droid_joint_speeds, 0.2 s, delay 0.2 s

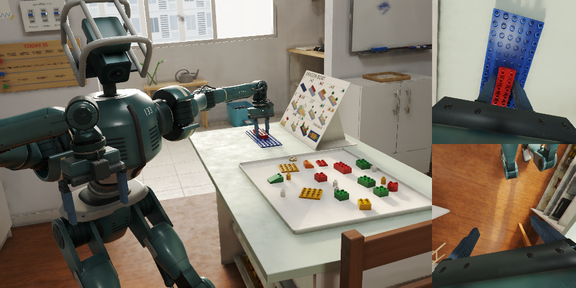R joints 122 62 -98 124 -66 98 -117, 343 -237 182, 0 0 -100, 0 100 0, 110. L joints 98 126 -92 47 -90 93 -111, -55 776 25, 11 -7 -99, -53 -85 0, 37. Torso joints 260. Base. Camera 1091 -579 558, -70 65 -31, 69 72 -7

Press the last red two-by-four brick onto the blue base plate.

[0.01, -0.01, 0.01, -0.01, 0.01, 0.01, 0.01, 0.00, -0.04, 0.03, 0.31, 0.64, -0.09, 0.23, 0.63, 0.64, -0.005, 0.000, 0.000, 0.00]
